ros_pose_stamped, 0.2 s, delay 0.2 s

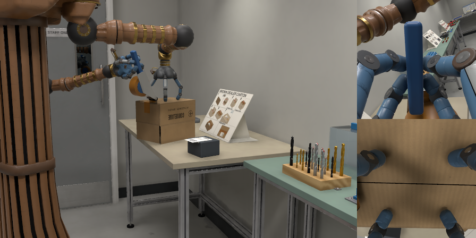R 724 -72 242, 0 0 -100, 71 -70 0, 120, tips 0 -69 179, 70 0 179, 0 70 179, -70 -1 179. L 509 -75 435, -10 -98 17, -93 15 35, 26, tips 0 21 177, 24 -4 177, 3 -24 177, -21 2 176. Base. Camera -804 -1641 467, 71 68 -16, 69 -72 0
right_pose: {position: {x: 0.7237, y: -0.0722, z: 0.2421}, orientation: {x: 0.922, y: 0.388, z: 0.001, w: 0.001}}
right_gripper: {position: 0.1198}
right_thumb: {thumb_x: 0.0000, thumb_y: -0.0694, thumb_z: 0.1791}
right_index: {index_x: 0.0697, index_y: 0.0003, index_z: 0.1792}
right_middle: {middle_x: -0.0004, middle_y: 0.0700, middle_z: 0.1788}
right_ring: {ring_x: -0.0701, ring_y: -0.0005, ring_z: 0.1790}
left_pose: {position: {x: 0.5085, y: -0.0748, z: 0.4352}, orientation: {x: 0.513, y: -0.393, z: 0.403, w: 0.648}}
left_gripper: {position: 0.0256}
left_thumb: {thumb_x: 0.0000, thumb_y: 0.0215, thumb_z: 0.1765}
left_index: {index_x: 0.0237, index_y: -0.0039, index_z: 0.1770}
left_middle: {middle_x: 0.0026, middle_y: -0.0237, middle_z: 0.1774}
left_ring: {ring_x: -0.0209, ring_y: 0.0019, ring_z: 0.1764}
base: {forward: 0.0000, left: 0.0000, turn_left: 0.000}

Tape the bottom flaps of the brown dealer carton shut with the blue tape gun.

right_pose: {position: {x: 0.7455, y: -0.1064, z: 0.2498}, orientation: {x: 0.922, y: 0.382, z: 0.024, w: -0.056}}
right_gripper: {position: 0.1201}
right_thumb: {thumb_x: 0.0000, thumb_y: -0.0693, thumb_z: 0.1795}
right_index: {index_x: 0.0690, index_y: 0.0004, index_z: 0.1788}
right_middle: {middle_x: -0.0005, middle_y: 0.0700, middle_z: 0.1788}
right_ring: {ring_x: -0.0694, ring_y: -0.0024, ring_z: 0.1799}
left_pose: {position: {x: 0.4984, y: -0.0744, z: 0.4188}, orientation: {x: 0.532, y: -0.365, z: 0.374, w: 0.667}}
left_gripper: {position: 0.0109}
left_thumb: {thumb_x: 0.0020, thumb_y: 0.0045, thumb_z: 0.1665}
left_index: {index_x: -0.0003, index_y: 0.0143, index_z: 0.1619}
left_middle: {middle_x: -0.0137, middle_y: 0.0022, middle_z: 0.1605}
left_ring: {ring_x: 0.0007, ring_y: -0.0143, ring_z: 0.1626}
base: {forward: -0.0002, left: 0.0000, turn_left: 0.000}
